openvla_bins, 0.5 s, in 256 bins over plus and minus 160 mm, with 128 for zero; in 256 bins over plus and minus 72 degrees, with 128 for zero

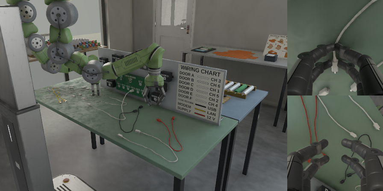R 51 33 1198, 0 93 38, -100 3 -9, 24, tips 18 -20 147, 18 20 146, -18 20 146, -18 -20 147. L -360 -14 1774, 0 92 38, 23 37 -90, 0, tips 19 3 146, 18 -6 147, -18 -12 145, -18 11 145. Base. Camera 665, 0 -93 -37

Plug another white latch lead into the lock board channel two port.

128 128 128 128 128 128 48 128 128 128 128 128 128 128 128 128 128 128 128 130 100 115 128 131 129 0 128 128 128 128 128 128 128 128 128 128 128 128 128 128 128
